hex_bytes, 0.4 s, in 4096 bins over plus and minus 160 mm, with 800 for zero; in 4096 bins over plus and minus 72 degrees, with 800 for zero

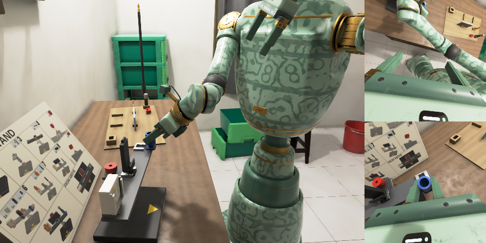R -98 345 685, -71 66 25, 32 -1 95, 28. L 200 72 707, -40 90 17, -8 -21 97, 110. Base. Camera 1302, 0 39 92, 100 0 0

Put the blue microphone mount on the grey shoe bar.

7D77FE81E800800800FF9800800800800800800000800800800
